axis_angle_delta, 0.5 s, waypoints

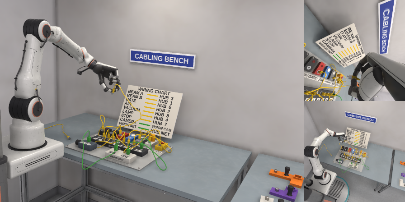R 618 -74 312, -17 -61 -77, 95 -32 4, 0, tips 25 51 154, 27 80 156, 9 64 88, -15 61 79, -31 60 72. Base. Camera -796 -1127 671, 85 48 -22, 50 -87 6

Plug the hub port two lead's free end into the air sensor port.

position: -3.8 -19.3 2.2; rotation: -0.90 0.39 0.17 14.3; thumb: 0.4 2.2 -1.2; index: 0.3 -2.0 -1.2; middle: 0.0 0.0 0.0; ring: 0.0 0.0 -0.1; little: 0.1 0.0 -0.1
base: 0.0 0.0 0.0
